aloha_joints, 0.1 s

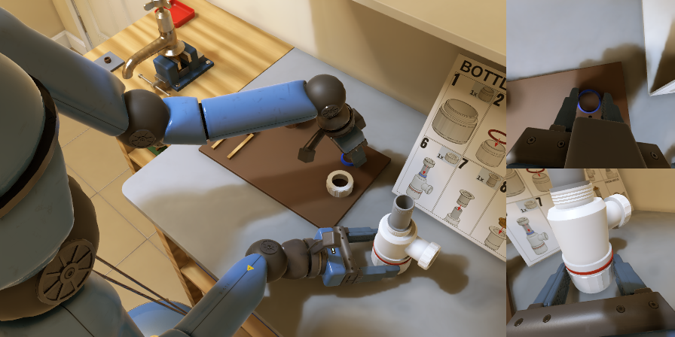R joints -21 -9 81 -87 -46 -79, 528 -212 30, 87 -43 -24, -44 -90 0, 67. L joints -23 30 59 -6 -70 18, 641 -2 33, 34 -4 -94, -12 -99 0, 39. Torso joints 698. Camera 135 -481 884, 30 54 -79, 81 -58 -9
[-0.406, 0.519, 1.035, -0.102, -1.223, 0.309, 0.41, -0.375, -0.152, 1.412, -1.524, -0.802, -1.376, 0.71, 0.698]

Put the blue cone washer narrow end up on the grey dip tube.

[-0.423, 0.502, 1.162, -0.081, -1.322, 0.272, 0.36, -0.375, -0.154, 1.414, -1.528, -0.804, -1.374, 0.62, 0.698]
